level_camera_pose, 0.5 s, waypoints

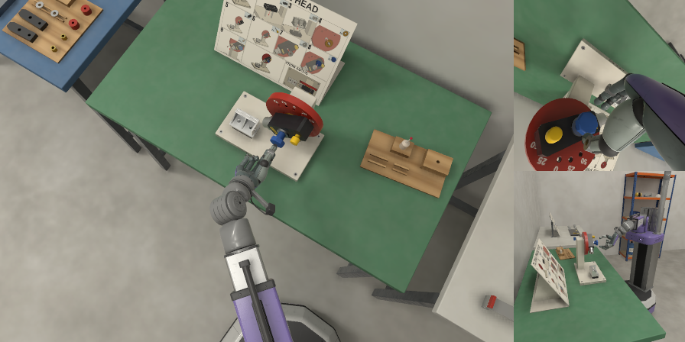R 27 987 332, 52 0 85, -13 99 8, 50, tips 15 15 122, 24 80 123, 6 80 123, -9 31 76, -19 33 68. Base. Camera 1201, -1 96 27, 100 1 0
R507747333552500585487599508050t500500500i500500500m500500500r500500500l500500500 B500500500

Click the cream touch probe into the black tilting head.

R507748330550503587488599503046t500504499i500498500m500497500r500500501l501500502 B500501500
